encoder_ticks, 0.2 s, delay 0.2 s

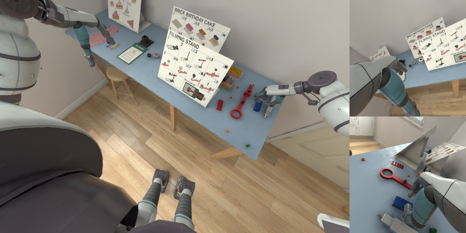R joints 68 56 -58 77 106 -68 -70, 691 -384 42, -8 2 -100, 23 97 0, 11, tips 24 36 133, 26 81 136, 9 54 93. L joints 16 57 30 136 62 -96 24, 493 449 347, 0 0 -100, -100 0 0, 119, tips 21 14 152, 30 -130 154, 6 -130 154. Torso joints 495. Base. Camera 162 18 678, 39 13 -91, 31 -95 0
2816,2686,1389,2922,3252,1276,1256,11,24,36,133,26,81,136,9,54,93,2234,2694,2389,3591,2748,952,2323,119,21,14,152,30,-130,154,6,-130,154,495,0,0,2048

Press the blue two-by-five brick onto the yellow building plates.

2817,2681,1387,2914,3251,1270,1252,11,24,36,133,26,81,135,9,54,93,2234,2694,2388,3591,2748,952,2323,119,21,14,152,30,-130,154,6,-130,154,495,0,0,2048
